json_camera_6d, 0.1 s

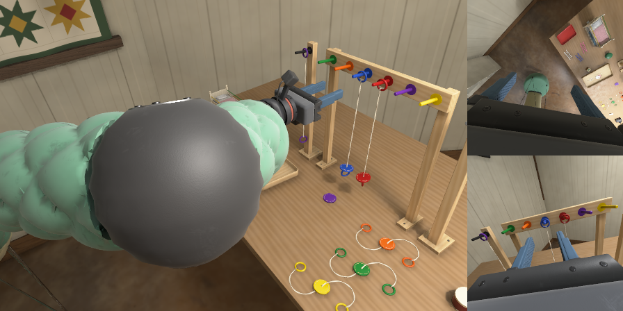R 226 -154 796, 85 -38 36, 51 49 -70, 46. L -471 -549 1071, 10 79 61, 93 14 -33, 110. Camera 781, -10 -79 -61
{"right": {"position": [0.226, -0.154, 0.796], "rotation": [-0.098, -0.783, -0.614, 0.514, 0.489, -0.705], "gripper": 0.046}, "left": {"position": [-0.471, -0.549, 1.071], "rotation": [0.344, -0.602, 0.721, 0.934, 0.138, -0.330], "gripper": 0.110}}

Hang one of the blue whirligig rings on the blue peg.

{"right": {"position": [0.204, -0.144, 0.788], "rotation": [-0.097, -0.783, -0.614, 0.514, 0.489, -0.705], "gripper": 0.046}, "left": {"position": [-0.470, -0.549, 1.071], "rotation": [0.344, -0.602, 0.720, 0.934, 0.138, -0.330], "gripper": 0.110}}
